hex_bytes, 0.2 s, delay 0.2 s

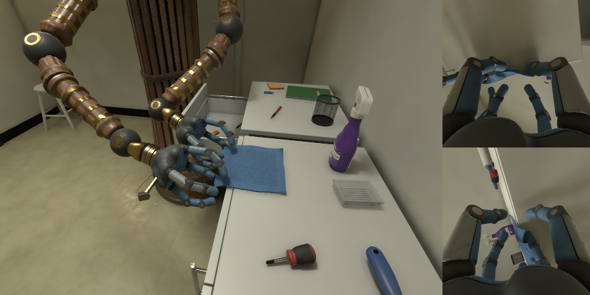R -19 414 396, 90 25 -36, 19 51 84, 61, tips 0 -40 179, 41 0 179, 0 41 179, -41 0 179. L 6 416 543, 80 28 -53, 39 43 81, 62, tips 0 40 179, 42 0 178, 0 -41 179, -42 0 179. Camera 1223, 0 59 81, 100 1 0

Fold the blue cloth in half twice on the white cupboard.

804827802800805864C7580082D8007D78008018007D78018298008017FA8248027FE7F782EC188007DB8007E680080080082180081A800800
